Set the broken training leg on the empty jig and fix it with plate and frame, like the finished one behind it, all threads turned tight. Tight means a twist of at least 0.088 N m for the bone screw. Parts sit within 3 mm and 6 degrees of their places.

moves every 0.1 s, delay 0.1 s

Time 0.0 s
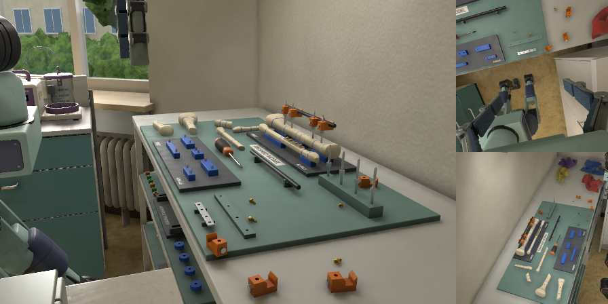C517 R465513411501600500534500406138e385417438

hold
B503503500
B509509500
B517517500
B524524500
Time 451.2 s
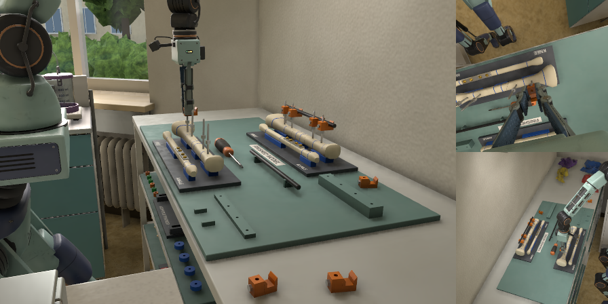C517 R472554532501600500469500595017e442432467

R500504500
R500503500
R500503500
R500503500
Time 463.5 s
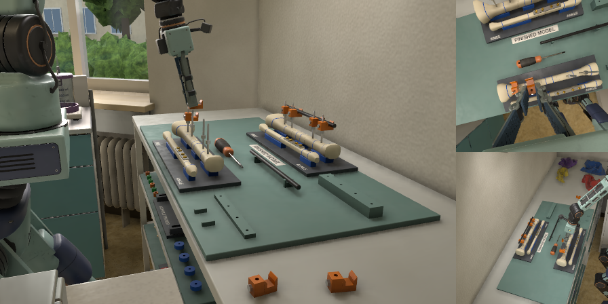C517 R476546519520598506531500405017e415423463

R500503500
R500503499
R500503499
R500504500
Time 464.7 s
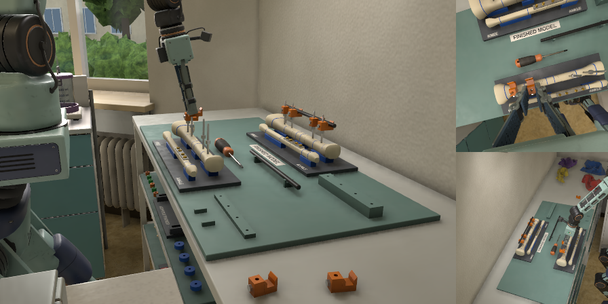C517 R476551519520598506531500405017e417425467

R499505500
R499505500
R499504500
R500504500
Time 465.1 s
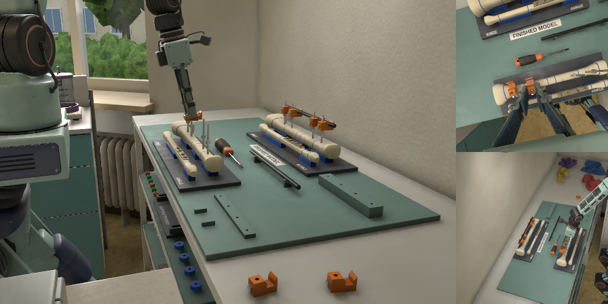C517 R475553519520598506531500405017e417425468

R500504500
R500504500
R500503500
R500503500
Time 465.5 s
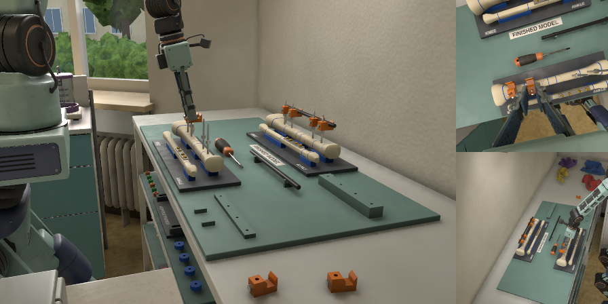C517 R475555519520598506531500405017e417426469

R500503500
R500502500
R500501500
R500501500
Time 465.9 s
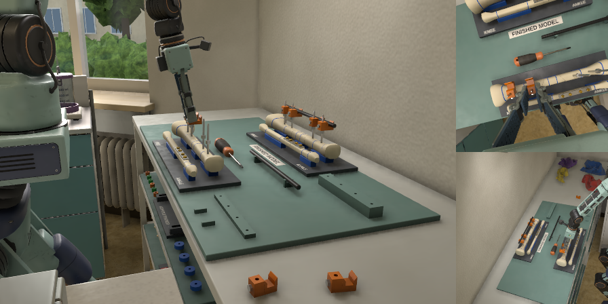C517 R475556519520598506531500405017e418426470

hold
hold
R500501500500500500512
hold
hold
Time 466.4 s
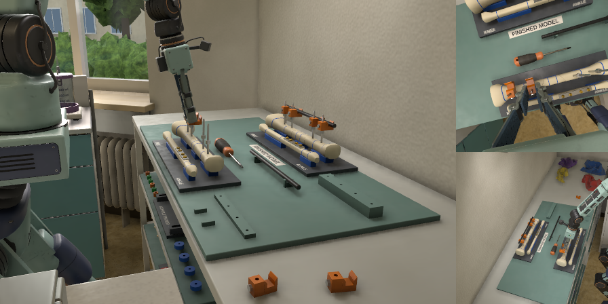C517 R475557519520598506531500405022e418426470

hold
hold
hold
R500492500
R500484500
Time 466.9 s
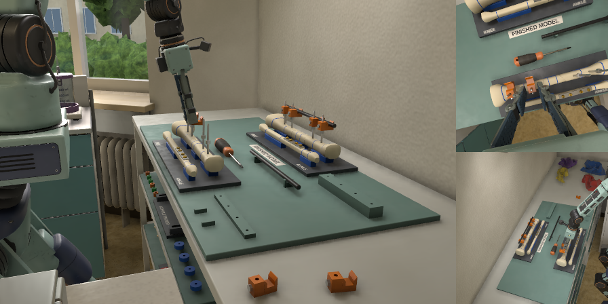C517 R475556519520598506531500405029e418426470

R500479500
R501477499
R504471493
R509468485500500500511
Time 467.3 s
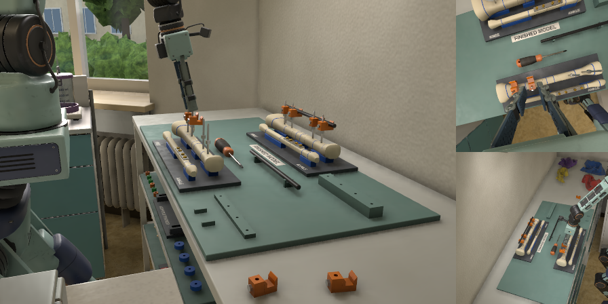C517 R475547519520598506531500405029e416424465

R518476469499499501500
R525487455
R527499449499499502500
R527505446499499502500
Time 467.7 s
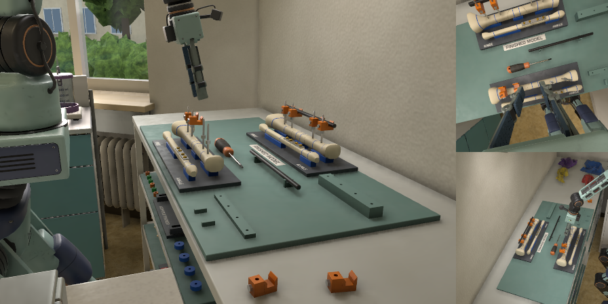C517 R484538504519598506532500405040e416420453

R525510445499499502500
R523511445499499502500
R522512445498499502500
R522512444498499502500
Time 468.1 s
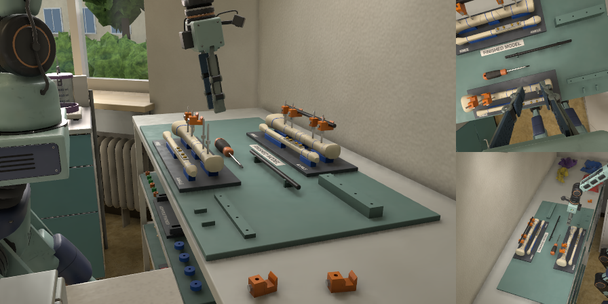C517 R495542480515599506534500406040e419420448

R520512444498498502500
R518511443499498502500e518504503
R516511443499498502500
R515511442498498502500
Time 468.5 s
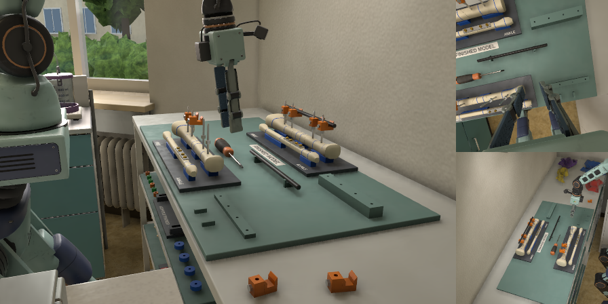C517 R504547455511599505536500407040e427421449

R513511442498498502500
R511512442498498502500
R510512441498499502500
R508512440498499503500
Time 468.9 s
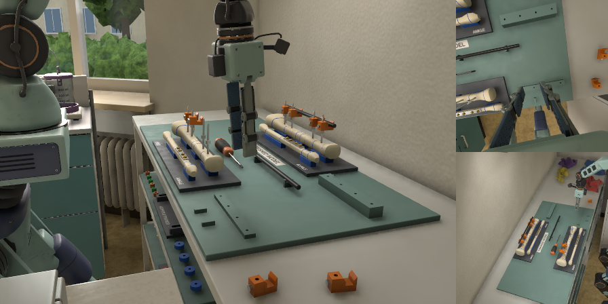C517 R510552429508600503539500408040e439425447

R506511440499498503500
R505511440499498502500
R504511440498499501500e527515481
R502512440498499501500e526517479
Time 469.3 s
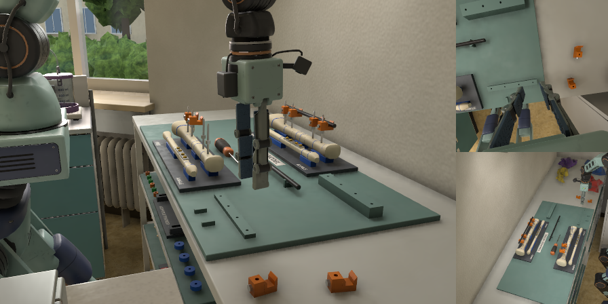C517 R513557403504600502541500409040e452431439

R500514442499499502500e525518475
R499516442
R499520451499499501500
R498523461
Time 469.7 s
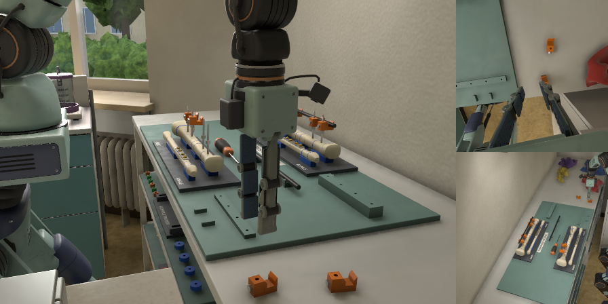C517 R513564377501600501542501409040e464439428

R499521477
R499516489
R500508497
hold
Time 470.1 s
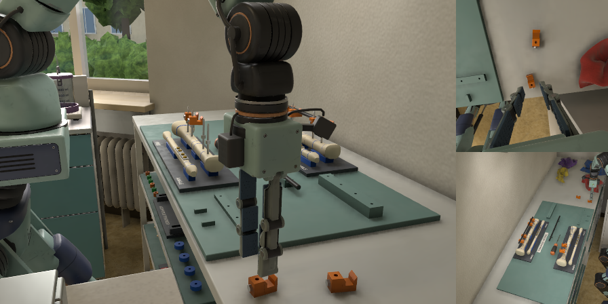C517 R513572368501600501543501410040e470445420

R500500500
hold
hold
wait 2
R500506501500501500500
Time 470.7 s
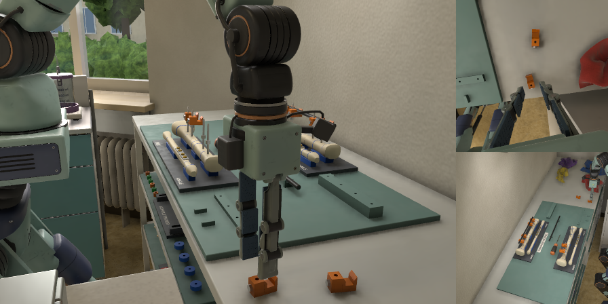C517 R513572368501600500543500410040e470446420

R500513501500502500500
R500518501
R500520501500501500500
R500516501
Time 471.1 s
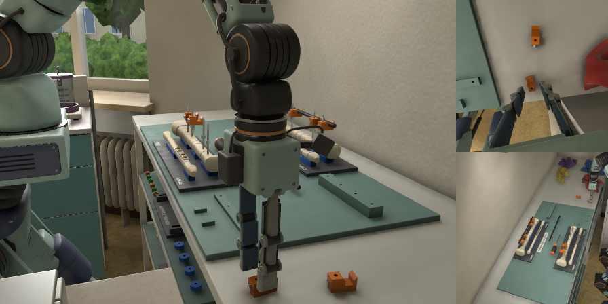C517 R513578369501600500541500409040e472448419

R500511500
R500505499
hold
R500500500
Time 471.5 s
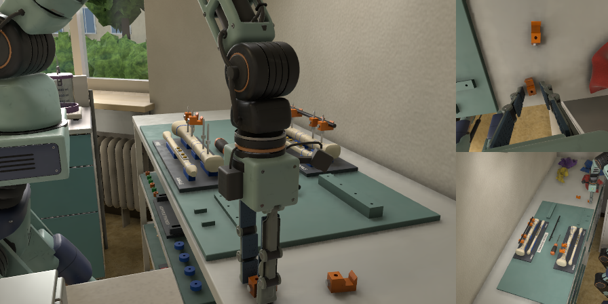C517 R513582368501600500541500409040e474451417

R500500501500500500469
hold
hold
hold
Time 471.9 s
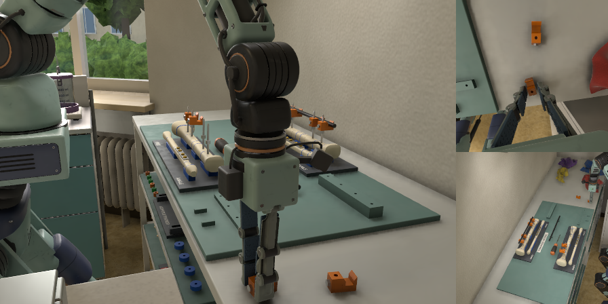C517 R513582369501600500541500409022e474451417

hold
hold
hold
hold
R500490500
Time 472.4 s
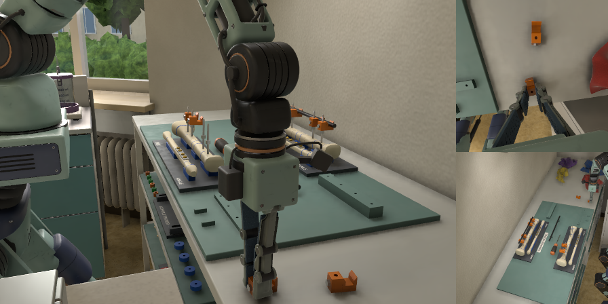C517 R513582369501600500541500409017e474451417

R499480504
R496472517e487481521
R493470531
R492471545499501501500
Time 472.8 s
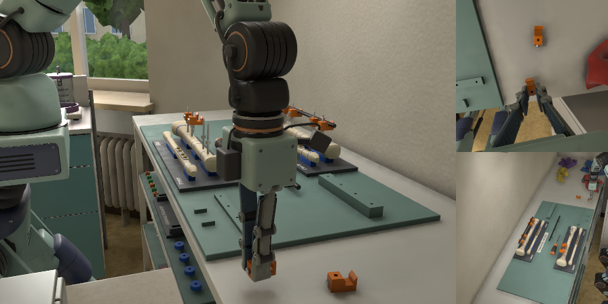C517 R512575372501600500541500409017e470446422

R489476554
R489482557501501501500
R488484558501502500500
R488485558
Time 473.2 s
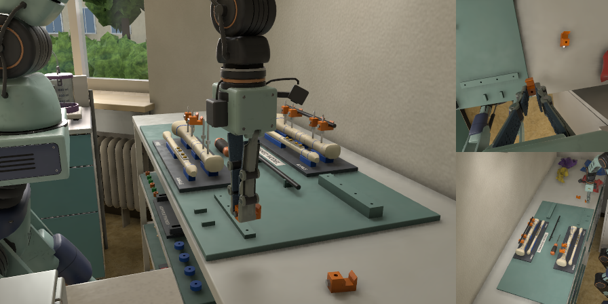C517 R508564394501600499540499408017e458434436

R488485559501501501500
R489485558501502501500
R489485558e469488518
R488485559
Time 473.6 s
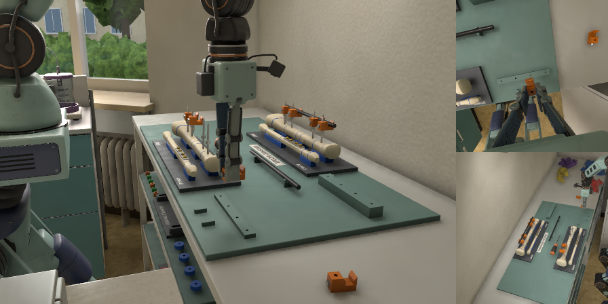C517 R502558419501600500537499407017e444427445

R488485559501502501500
R488485558
R489485557501502500500
R489485558
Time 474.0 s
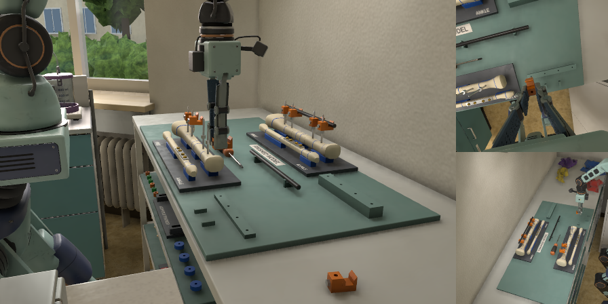C517 R497551445501600500535500406017e431423450

R489485559500501500500
R489486558501502501500
R488488556501502501500
R489492553
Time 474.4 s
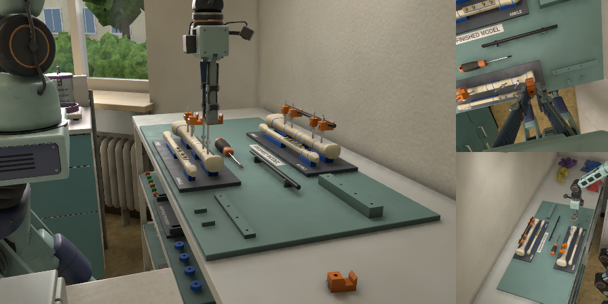C517 R491544470501600500533500406017e423421451

R491499544
R495505530
R497508516
R499506506
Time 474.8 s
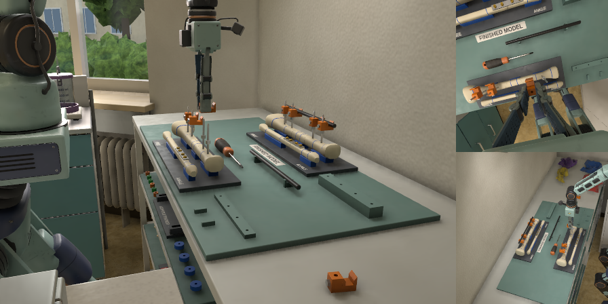C517 R487543490500600500532500405017e423422457

hold
hold
hold
hold
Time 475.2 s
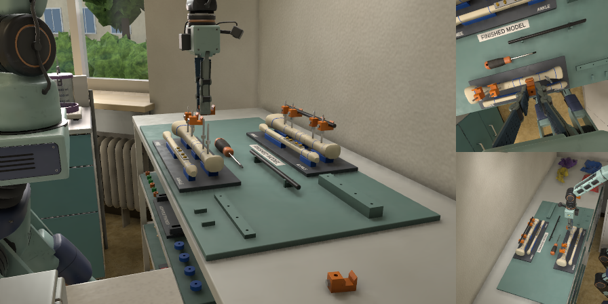C517 R486545491500600501532501405017e423423458

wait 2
R500501500
R500503500
R500504500e500502506
R500504499
R500504499
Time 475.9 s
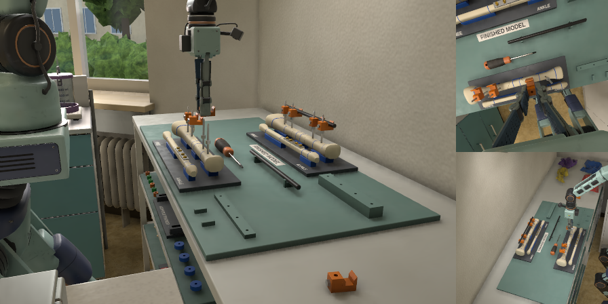C517 R486546491500600501532501405017e423423460

R500503499
R500503500
R500503500
R500503500
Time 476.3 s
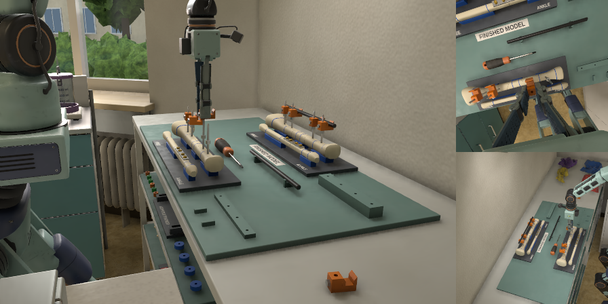C517 R487547491500600501532501405017e424424461

R500503500
R500503500
R500504500
R499505499
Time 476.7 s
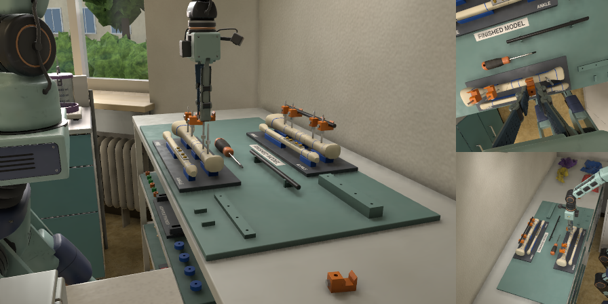C517 R487549491500600501532501405017e424424461

R499505499
R500505499
R500505499
R500505499
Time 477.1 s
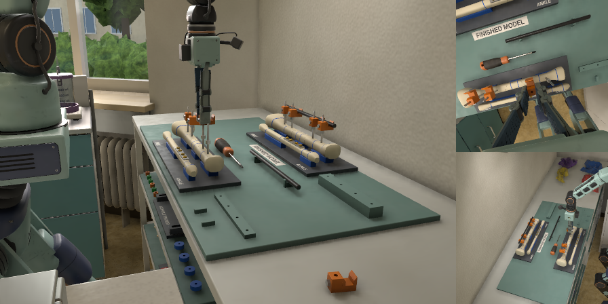C517 R486551491500600501532501405017e425424462

R500504500
R500504500
R500505499
R500505499
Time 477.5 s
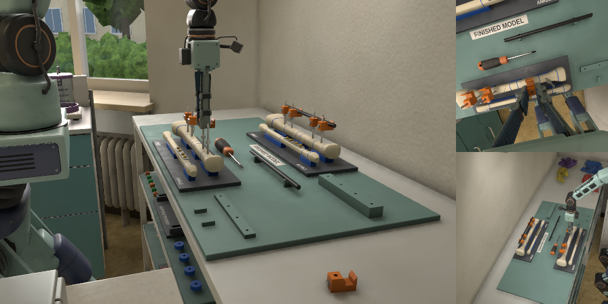C517 R486553491500600501532501405017e426425463

R500505499
R499504499
R500504500
R500503500
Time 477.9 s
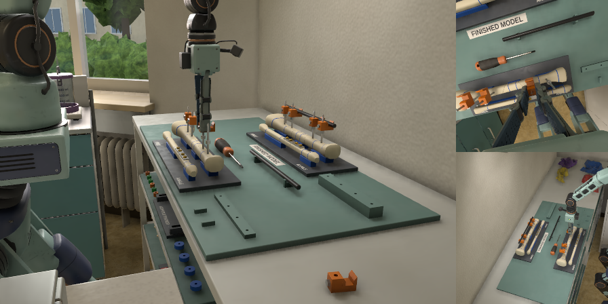C517 R486555490500600501532501405017e427426464

R500503500
R500503500
R500502500
R500502500
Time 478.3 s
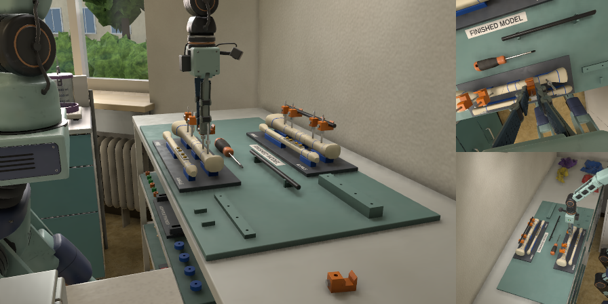C517 R486557490500600501532501405017e428426465

R500502500
hold
hold
hold
R500500500500500500512
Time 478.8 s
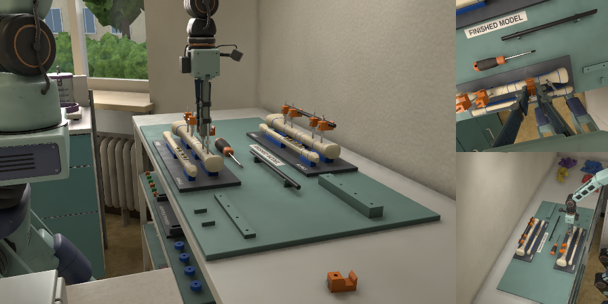C517 R486558490500600501532501405017e428426466

hold
hold
hold
hold
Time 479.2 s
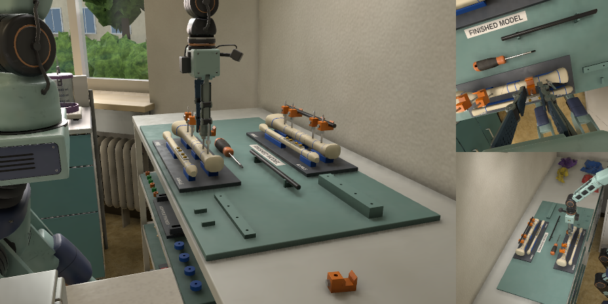C517 R486558490500600501532501405029e428426466

hold
R500493500
R500485500
R500480500
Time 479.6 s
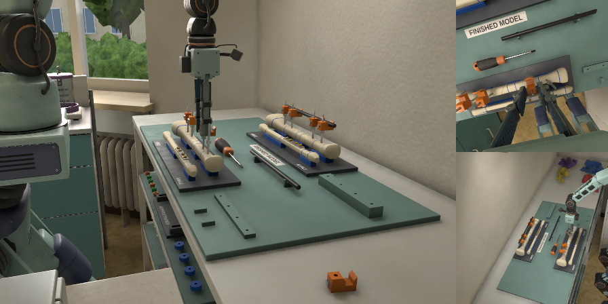C517 R486556490500600501532501405029e427426465

R500478499
R502476494
R506476486499501501511
R514484470
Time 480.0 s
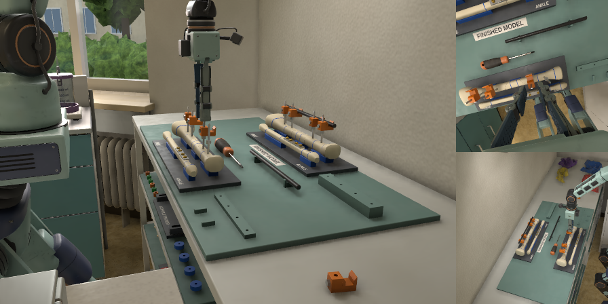C517 R487547489500600501532501405029e424423459

R520494455500502500500
R523503447
R524509445500502500500
R524512446499503500500
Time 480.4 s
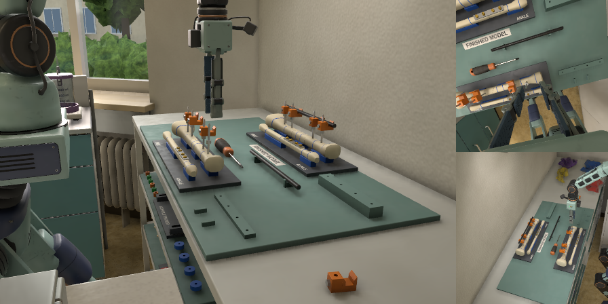C517 R495543471500600501530501405040e426422453

R524512446499503500500e523508504
R524512446500503499500
R524512447500502499500
R524512446499503499500
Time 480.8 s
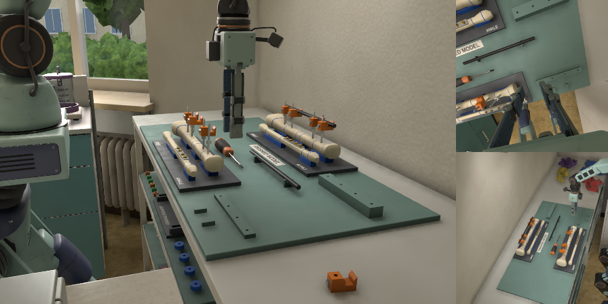C517 R506548448500600501526501403040e436425454

R524513446499503499500
R523513447499503500500
R524512446499503500500
R524512446499503499500
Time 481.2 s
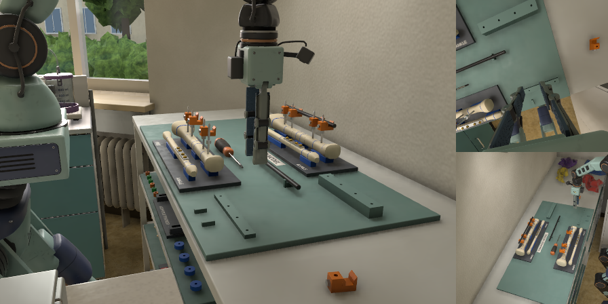C517 R516554424500600501521501402040e451432450

R524512445500503499500e533521481
R523512447500502499500
R524513446499502499500
R524514446499503499500
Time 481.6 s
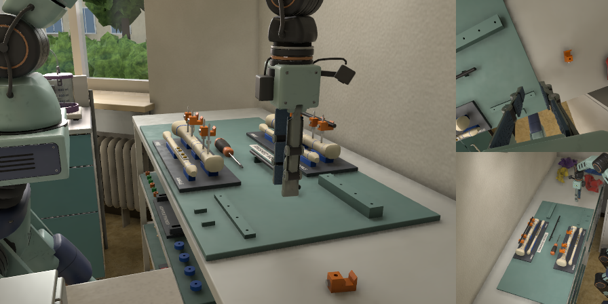C517 R527559400500600501518501402040e466441441

R523515448
R520517455500501499500
R517519463500501499500
R511518476499501499500
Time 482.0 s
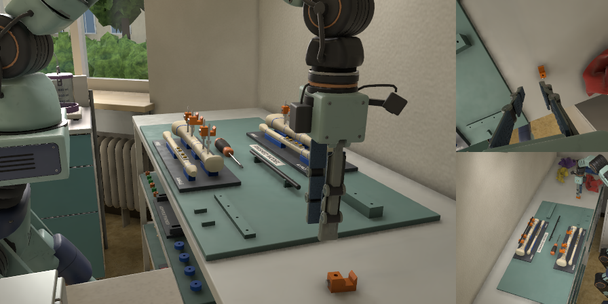C517 R537566378500600501515501401040e478454427

R506514488
R503507497
hold
hold
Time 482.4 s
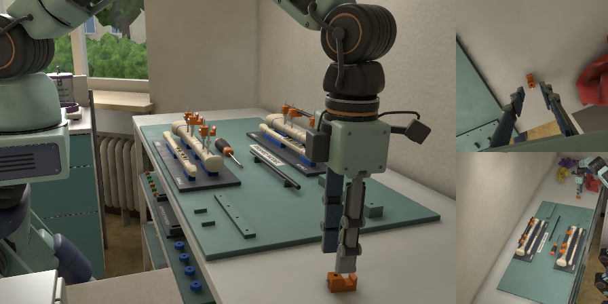C517 R541572371500600500514500401040e482461421

hold
hold
hold
hold
R500506500e503504502
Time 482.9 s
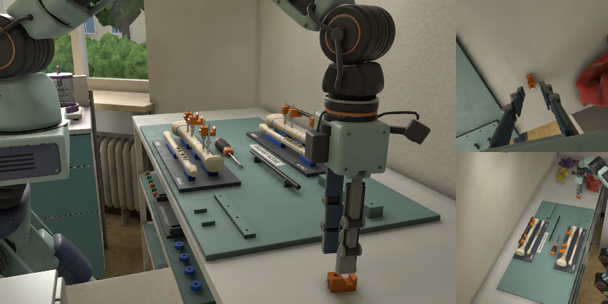C517 R541572371501600500514500401040e482460422

R500513500500501500500e505508501
R500518500e505509499
R500520500e505509498
R499517500e504508498
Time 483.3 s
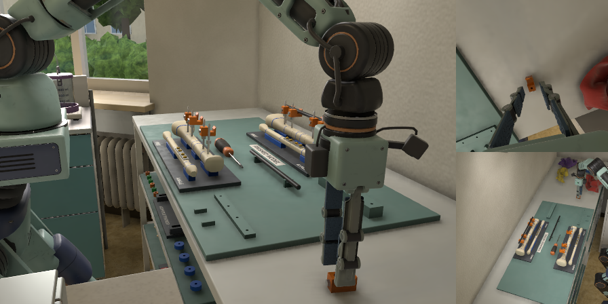C517 R541578371501600500513500401040e484463422

R500511500e502505499
Re501502499
R500501500
hold
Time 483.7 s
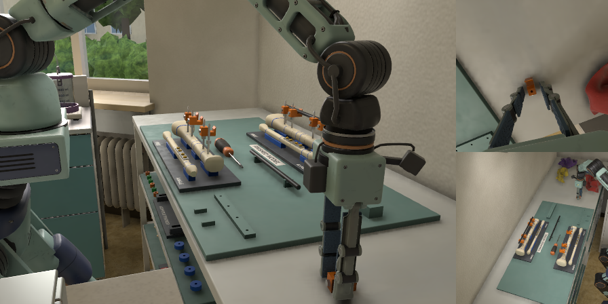C517 R541582371501600500513500401040e485466421

R500500500500500500469
hold
hold
hold
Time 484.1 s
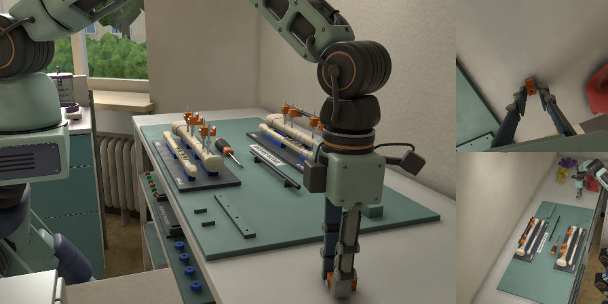C517 R541582371501600500513500401022e485466421

hold
hold
hold
hold
R500491501
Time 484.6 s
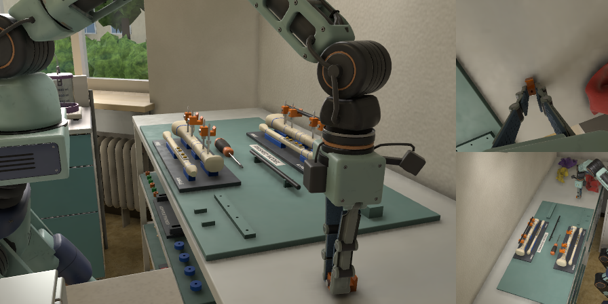C517 R541582371501600500513500401017e485466421

R498481503
R493472515
R487468528500499500500
R482469541500498500500
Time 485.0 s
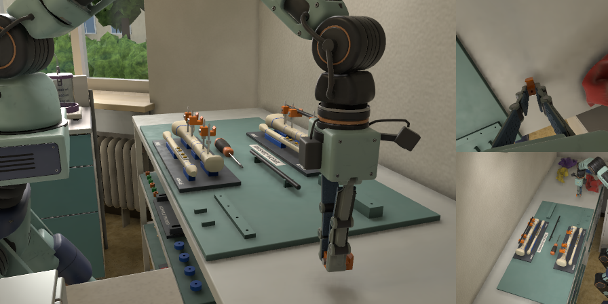C517 R539573376501600500513500401017e482460424

R478475548501498501500e475468533
R477480551501497501500
R476482552501497501500
R476482553500497501500
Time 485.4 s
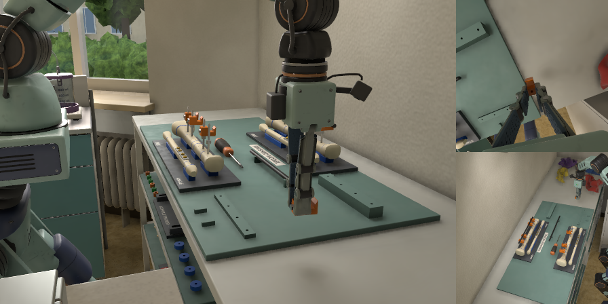C517 R529562396502600500517500401017e470445437

R476483552500497501500
R476483553501496501500
R475483553501496501500
R476483553501497501500e464482516
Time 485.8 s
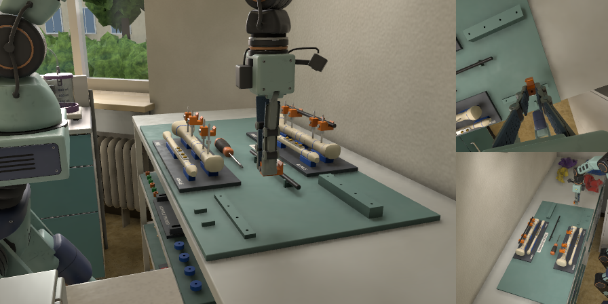C517 R518555419502600500522500403017e455433447

R476483554501497501500
R476483553501496501500
R476483552500496501500
R476484553500497501500
